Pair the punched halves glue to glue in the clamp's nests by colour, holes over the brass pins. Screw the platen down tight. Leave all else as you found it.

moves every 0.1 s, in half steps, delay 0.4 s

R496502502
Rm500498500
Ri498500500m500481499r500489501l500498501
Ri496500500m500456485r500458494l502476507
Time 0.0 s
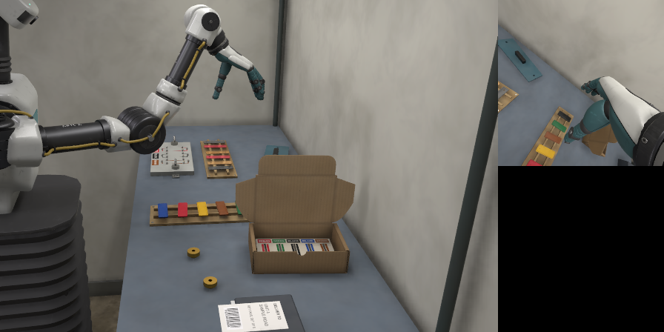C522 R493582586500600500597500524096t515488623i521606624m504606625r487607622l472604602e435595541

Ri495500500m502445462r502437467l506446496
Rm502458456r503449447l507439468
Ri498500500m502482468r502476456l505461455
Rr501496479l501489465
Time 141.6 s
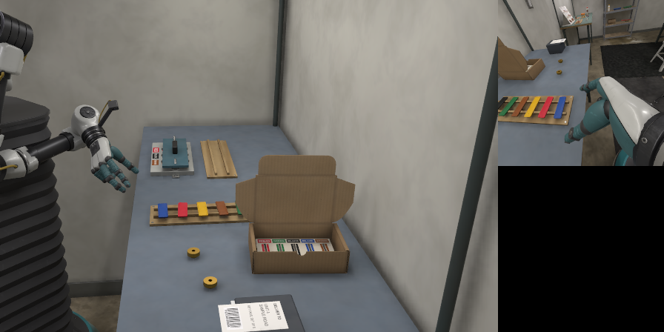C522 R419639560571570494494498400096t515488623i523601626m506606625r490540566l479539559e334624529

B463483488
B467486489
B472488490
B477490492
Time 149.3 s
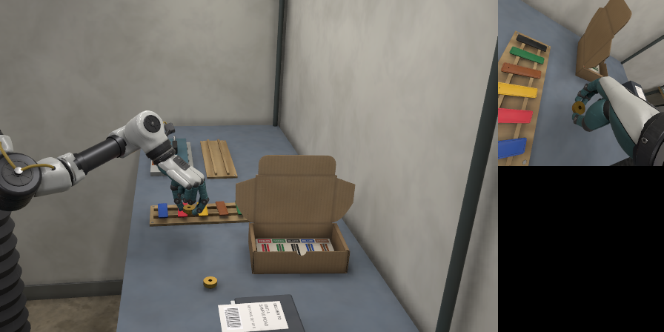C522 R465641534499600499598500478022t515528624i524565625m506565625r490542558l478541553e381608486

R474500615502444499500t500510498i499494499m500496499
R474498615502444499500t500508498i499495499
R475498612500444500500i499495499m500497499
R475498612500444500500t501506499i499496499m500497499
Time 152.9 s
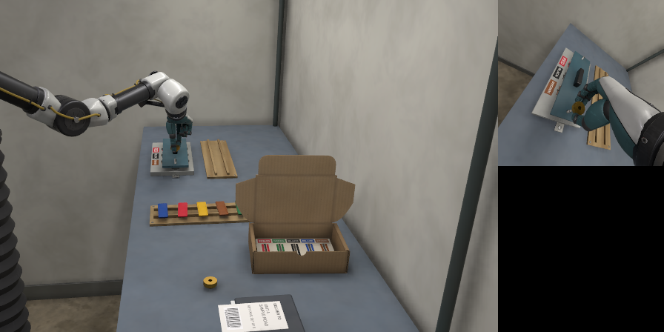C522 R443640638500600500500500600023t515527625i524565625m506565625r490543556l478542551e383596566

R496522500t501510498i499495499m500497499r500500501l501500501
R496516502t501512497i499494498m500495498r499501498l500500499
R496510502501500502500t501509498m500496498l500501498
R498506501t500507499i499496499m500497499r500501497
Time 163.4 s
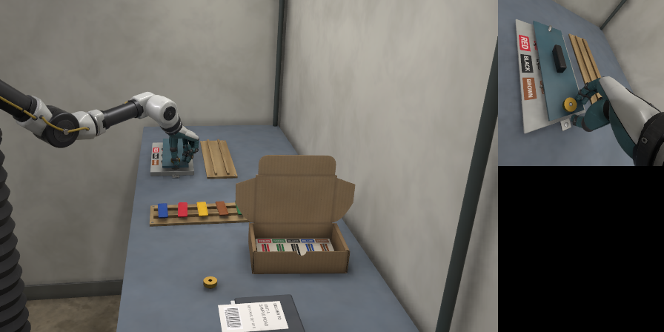C522 R448651637500600500553500585031t515524625i524570626m506569625r490540566l478539560e375602566

R579500461
R574502502m497488498
R521502539500500500500m499493499
R450500562m500499500
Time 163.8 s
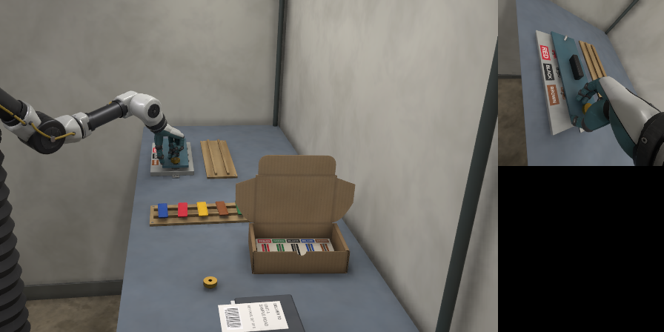C522 R437651637500600501552500585034t515524624i524569626m508576626r490540566l478539560e367609564

R421502534
R425500493t508503500
R486498450499498498500t505504499
R548502437t501501499
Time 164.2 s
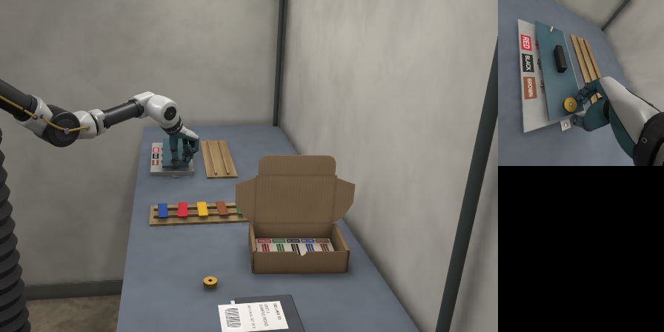C522 R448651637500600500552500586030t515524625i524570626m506569625r490540566l478539560e375602566

R563502465
R534504504i500498500m497492498
R501502522t500504501i497494499m499499499
R488500520t500504500
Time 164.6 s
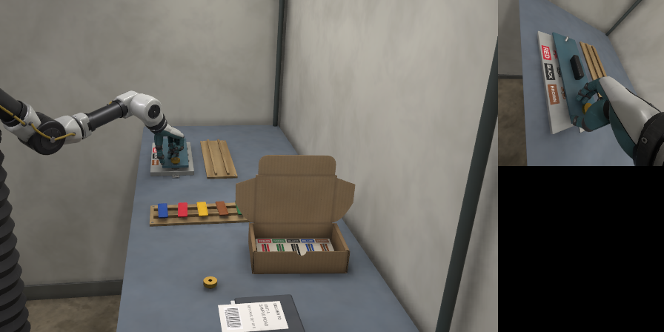C522 R437650637500600501550499587034t515524624i524569626m508576627r490540566l478539560e368609563

hold
Rt500505500
R500500500t500504500
Rt500503499i500497499m500497499
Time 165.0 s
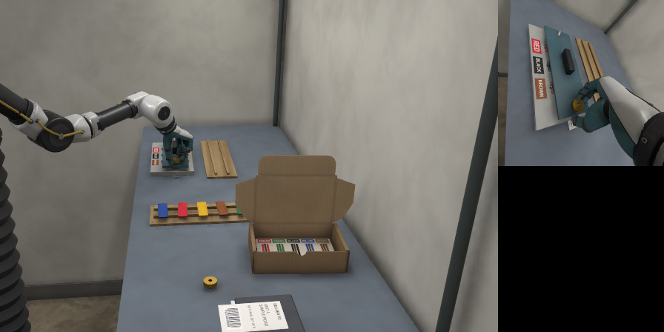C522 R443651637500600500550500587032t515525624i524571626m506572625r490540566l478539560e371606565

Rt501513495i499492498m500492497r500501498l501500498
Rt502525490i499486496m500486495r500500497l501500497
Rt503532486i498484495m500485495
Rm500489497r500500497l501500497
R501498502500524500500t503531487i498484495r500500497
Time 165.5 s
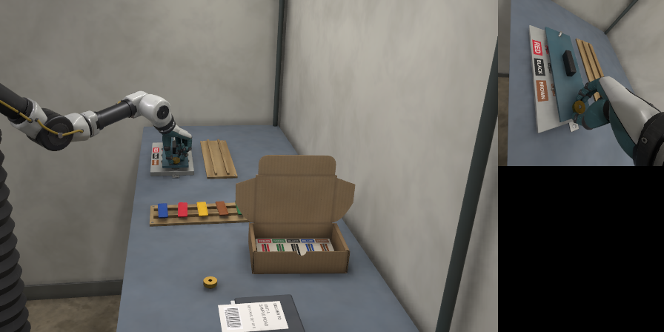C522 R442651637500600500550500586029t515528625i524570625m506575625r490540566l478539560e371605565

R501498502500558500500m499489496l500500498
R499500503500584500500r500500497l500500498
R499500503499592498500l500500498
R501498502499594498500
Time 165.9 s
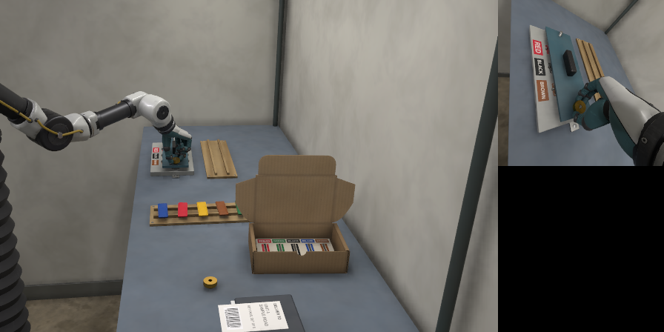C522 R442651637500600500550500586021t516531623i524567625m506568623r491540562l479539557e371605565

R503498501499596498500t512530487m500488496r499501498l500501498
R504498498498586496500t515530487m500487495
R503498496498554496500
Rt519530487i496488496m499486495r500501499l500501499
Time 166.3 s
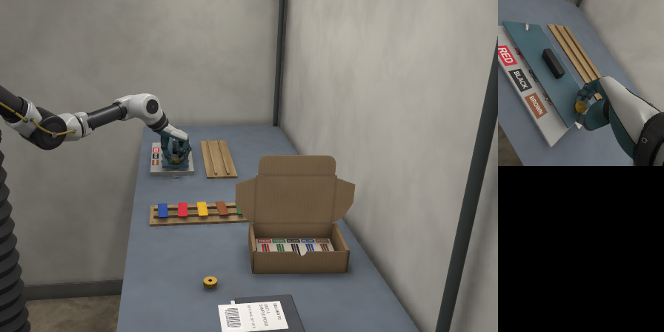C522 R442651638499600500585501553019t509532623i525565624m506568624r491540559l479540554e364605570

hold
Rt520531486i496485495m500489496r500502499l500501499
Rt514528489i497485495m500493497
Rt507513496i498493498m500497499r500501500
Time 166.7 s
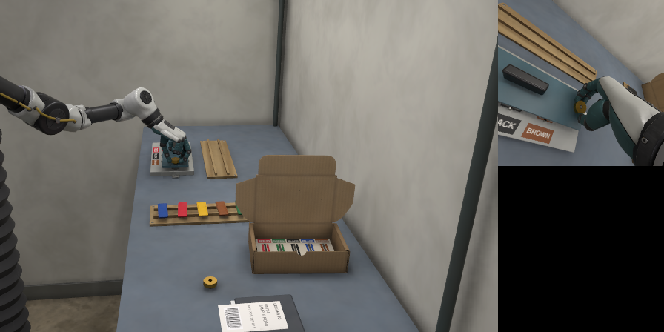C522 R442651639500600500600500502019t505533622i526564624m506569624r490541557l479541552e365598577

Rt499500500i500501500m500501500r500499501
Rt500498500i500502500m500503500l500499501
Rt500497500i500503500m500503500r500499500
hold
Rt501499500i500501500m499500500
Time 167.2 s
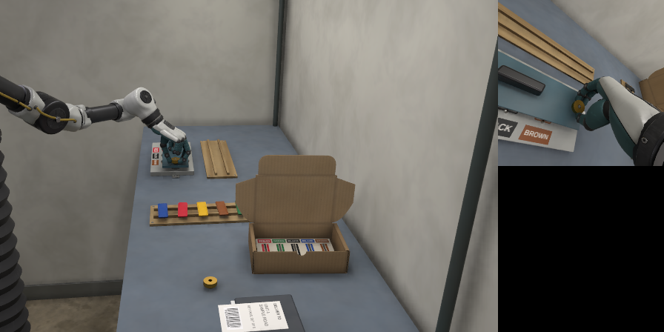C522 R442651637500600499600500500019t508531623i525566625m506566623r490542556l478542551e365598577

R497502499500474500500i500499500m500497500
R497502499501438502500t502500500
R498502496501414502500
R497500499500408500500t501500500m500498500
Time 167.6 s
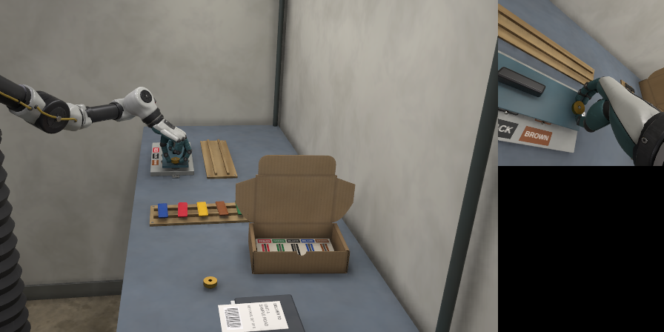C522 R442651638500600499600500500026t507528623i525569625m505569623r490541557l478541552e365597577

R498502501500408500500
R498502501500408500500t499500500m500498499
R497500499502418499500m500498499
R497500499502452499500t499501500
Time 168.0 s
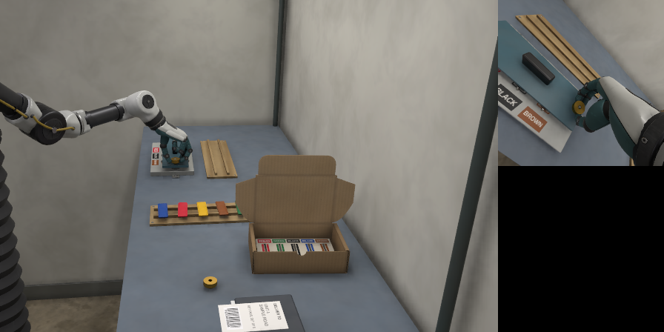C522 R442651638499600500591501542025t509527623i525568625m506567623r490541557l478541552e364603572

Rm500498499
hold
Rt507503501i499496500m501504502r500499509l501498508
Rt507499501
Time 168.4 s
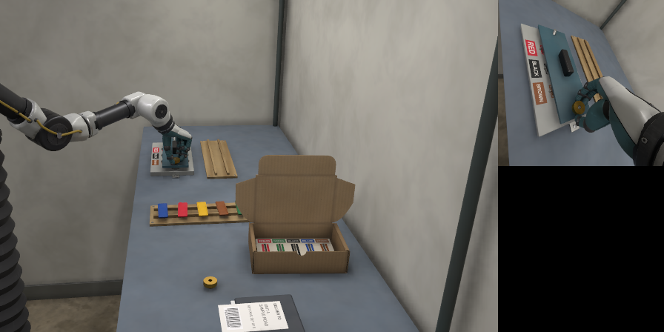C522 R443651638501600500551500586025t508527623i525568625m505566623r490541557l478541552e371605565

hold
Rt502510498i499497499m500497499l500500501
Rt503520495i498493498m500492498r500500498l501500498
Rt502516496m500493498r500500497
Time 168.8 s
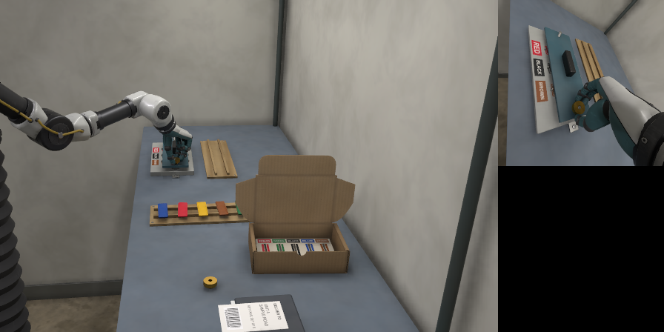C522 R443651638500600500551500586025t512527624i524567625m506569625r490540563l479539558e371605565

R498500501500514500500t503518495i499491498m500494498l501501497
R498500501500548500500t503521493i499489497m500492497r500500497
R498500501500578500500t504524491i498488496m499490496r500500497l501500497
R498500501499590498500t505527490i497487496m499489496l500500498
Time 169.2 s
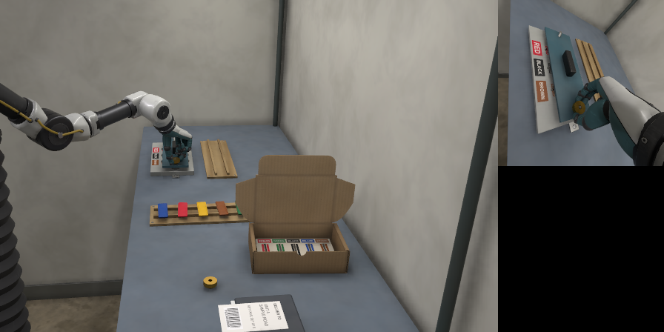C522 R442651638500600500551500586022t514529624i524566625m506567624r490540564l479539558e371605565

R500500500499592498500t509530487i497486495m499486494r500500497l500500498
R500500500499594498500t513531487i497485495m499484494l500500498
R498500501499592498500t515530487i497484494m500487494r500501497l500501498
R498498501499564498500t518529488m500487495l500501498
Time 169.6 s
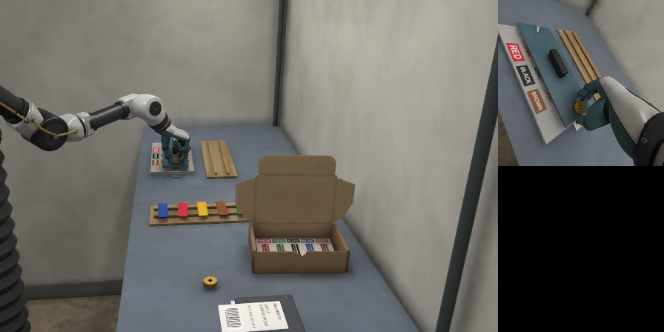C522 R442651638499600500578500563021t509531623i525565625m506568624r490540561l479539555e366606567

Rt519527489i496483494m500492497
Rt520525490i496484494m500494498r499501499l500501499
Rt513523491i497488496
Rt512521492i498489496m500495498r499501499l500501499
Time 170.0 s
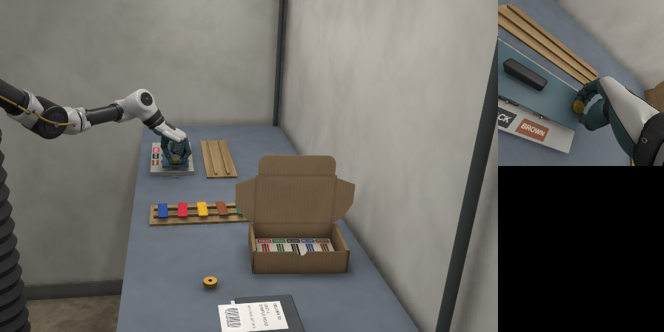C522 R443651637500600499600500502014t504534622i525565625m506562622r491541557l479540552e365598576

Rt511518494i499489497m500497499r500501500
Rt510508498i499494498m500502500r500500503l500500501
R497494511503500501500t508490502i499505500m500511502r500499508l501498505
R497492511t509481503i500512501m500517503r500500506l501497506
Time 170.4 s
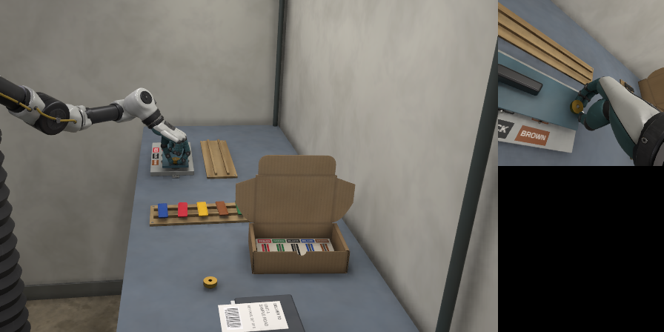C522 R443651636501600499600499500013t506535622i524566625m506561622r490541557l478541551e365598577

R496480509t508480502i500512500m500516502r500499503l501498506
R498460501t506485501i500508500m500508501r500500502
R501446481500504500500t502495500i500502500r500500502
R510446449500510500500t501501500r500500502l500500501
R518466412498518501500
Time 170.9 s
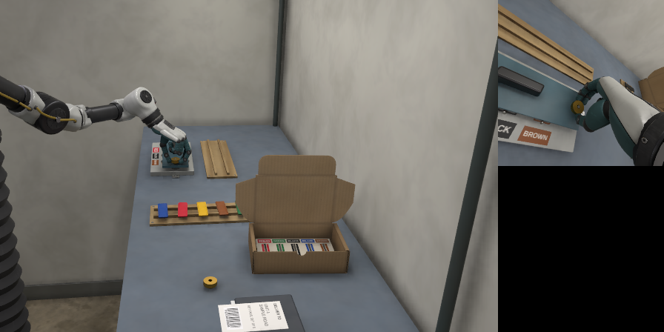C522 R442650638500600500600500500037t513522624i524574625m506574625r490541563l479539556e365597577

R526486390498524501500t499502500r500499501
R530500376500526500500
R530504372500526500500
R530504372500526500500
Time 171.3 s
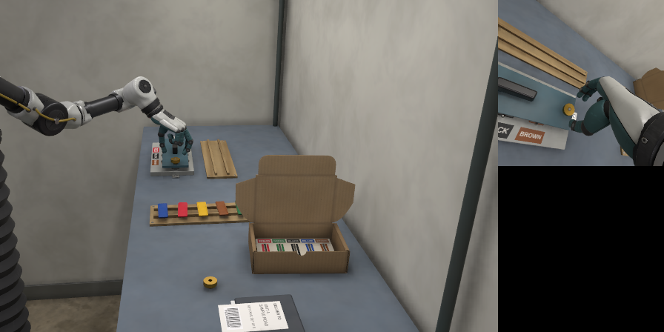C522 R443641634501600500600499496050t516514624i524579625m506579625r490541565l479539559e364600576

R528504373498528501500
R529504374498528501500
R531502373498528501500
R531502373500526500500
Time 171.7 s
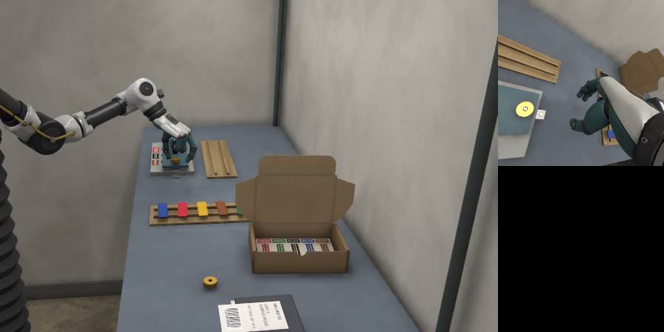C522 R450639610500600500598500479048t515515624i524578625m506579625r490540566l479539559e365609564

R529504374499526498500
R527504375499526498500
R527504375498526501500
R531502373498528501500
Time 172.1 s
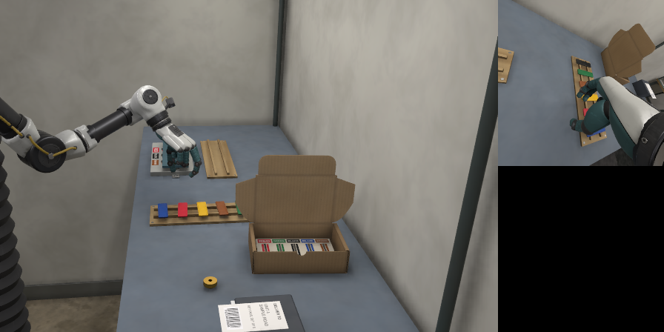C522 R456640584500600500592500461048t515515624i524578625m506579625r490540566l479539559e371616549

R531502373500528500500
R529502374500526500500
R528504373500526500500
R528502373498526501500
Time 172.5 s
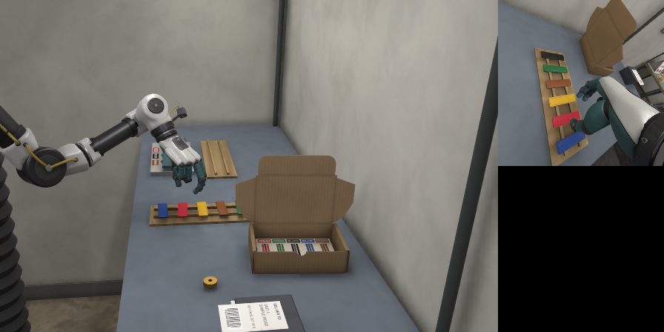C522 R462640559500600500583500445048t515515624i524578625m506579625r490540566l479539559e378617530

R530502376497528499500
R532502375499528498500
R530504376500526500500
R529502374500526500500
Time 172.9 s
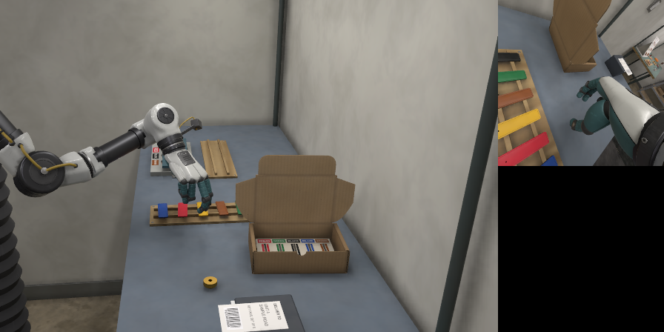C522 R470641530500600500570500429048t515515624i524578625m506579625r490540566l479539559e386611503

R528504373500526500500
R525518388499524498500
R519546414499518498500
R511558446498512501500
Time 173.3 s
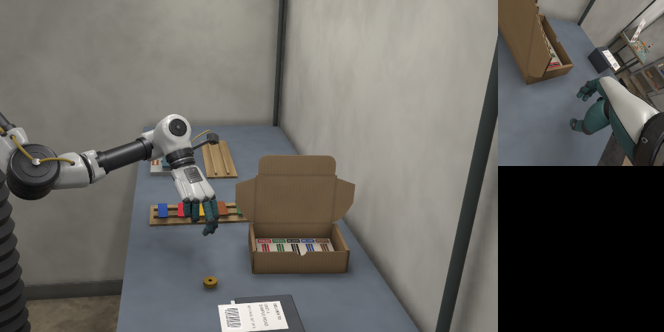C522 R477642504500600500555500417048t515515624i524578625m506579625r490540566l479539559e391600487

R504542475498506501500
R502518495
hold
hold
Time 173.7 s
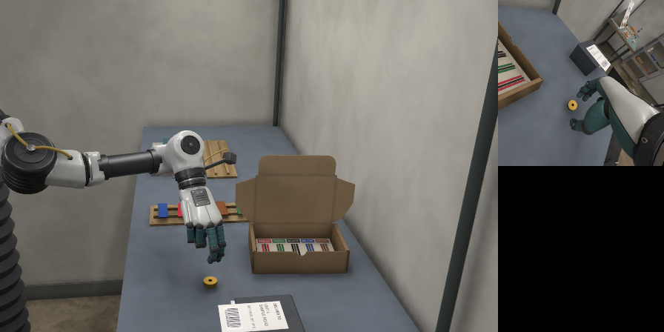C522 R482647483500600501542501409048t515515624i524578625m506579625r490540566l479539559e392597484

hold
hold
hold
hold
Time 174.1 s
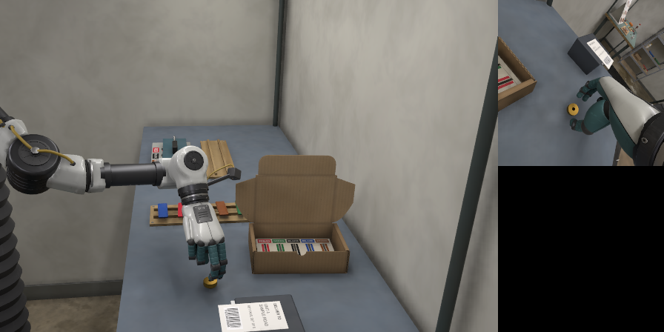C522 R483651481500600500540500408048t515515624i524578625m506579625r490540566l479539559e392598486

R499502503
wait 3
R497512499
R497526495
R497532495
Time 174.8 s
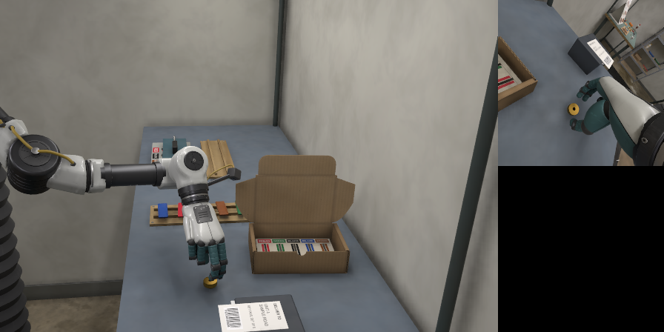C522 R483651481500600500540500409048t515515624i524578625m506579625r490540566l479539559e393598486

R498526496501500497500
R498522501
R496520502
R496514502
R498506501
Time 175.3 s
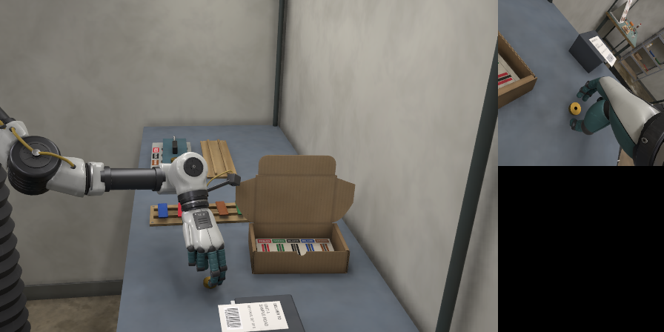C522 R482655480500600500540500408048t515515624i524578625m506579625r490540566l479539559e392599488

hold
Rt500506500i500494500m500494500
Rt500512500i500488500m500488500
Ri500488500m500488500
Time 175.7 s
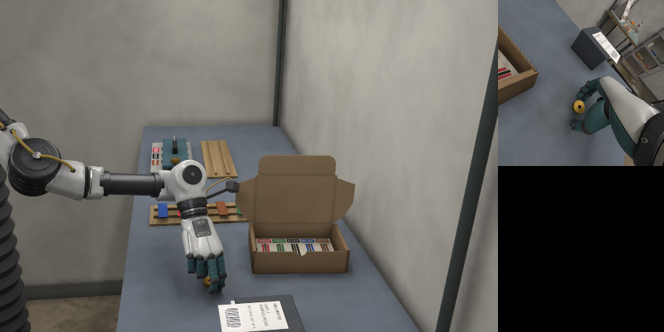C522 R482659480501600500540500409048t515515624i524578625m506579625r490540566l479539559e392601489

Rt500504499i499498499m500498499
Rt501513496i499494498m500495497r500500498l500501499
Rt502525491i498488496m500488495r500500497l501500497
Rt503531488i498483495m499484494r500500497l501501497
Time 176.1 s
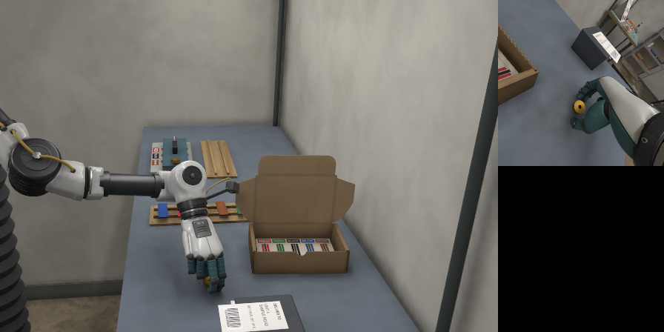C522 R482659480501600500540500409032t515523624i524570626m506571625r490540566l479539559e392601489

Ri498483495m499485495r500500497
Rt504529488r500500497l501501498
Rt503529489i498485495l500500498
Rt503526491i498486496m500488496r500500497l500500498
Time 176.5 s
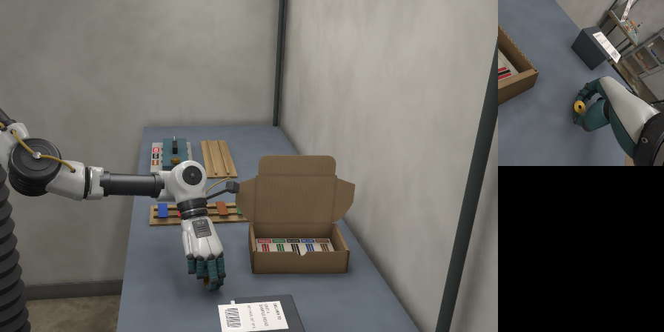C522 R482659480501600500540500409022t515530623i523566624m506567624r490540563l479539557e392601489

Rt502522493i498488497m500490497l500500498
Rt502517495i499491498m500492497r500501497l500501498
Rt501513496i499493498m501494497l500501498
R499500498t501510497i499495498m501495498
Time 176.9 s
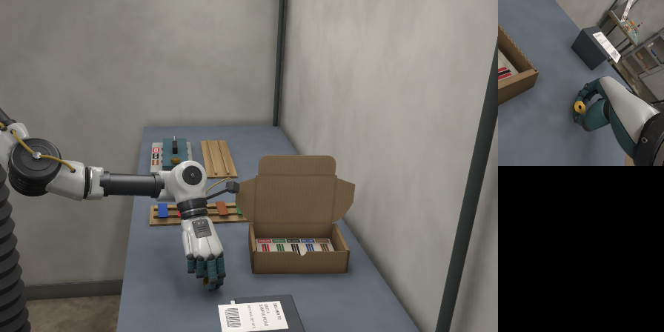C522 R482659480501600500540500408021t515530623i524566625m505566624r490540561l479540555e392601489

Rt501507498i499496499m500497499r500501499l500501499
Rt501509498i499495499m500496499l500501499
Rt502514496i499492498m500493498r500501499
Rt502518494i499490497m500492497r499501499
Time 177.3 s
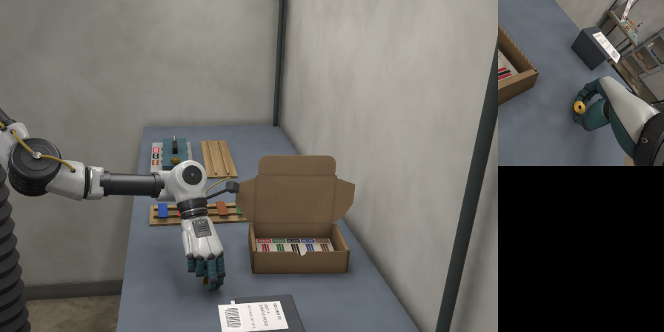C522 R482659480501600500540500409022t515529624i524566625m506566624r490541557l478541552e392601489

Rt502518495
R498486501m500491497r500501499
R498458501
R498432505500498500500r500501500
